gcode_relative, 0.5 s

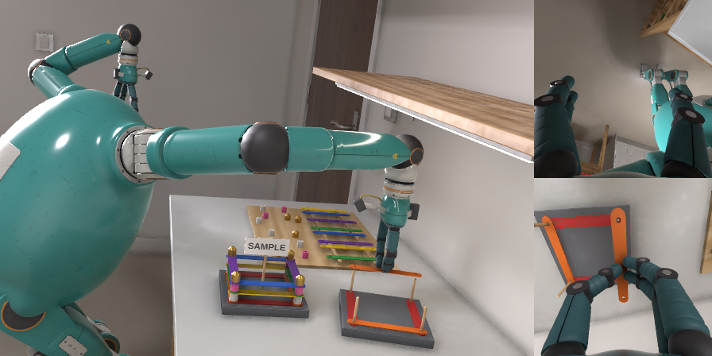R 442 -598 98, 0 0 -100, 65 76 0, 0, tips 0 -10 146, 12 8 147, -12 8 147. L 264 390 236, 0 -1 -100, 0 -100 1, 126, tips 0 75 145, 12 -74 147, -12 -74 147. Base. Camera -433 -1338 537, 58 78 -25, 82 -57 11

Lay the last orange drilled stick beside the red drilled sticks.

T1 G91 G1 X-1.3 Y-1.3 Z-23.6 A0.2 B0.2 C0.3 S0.0
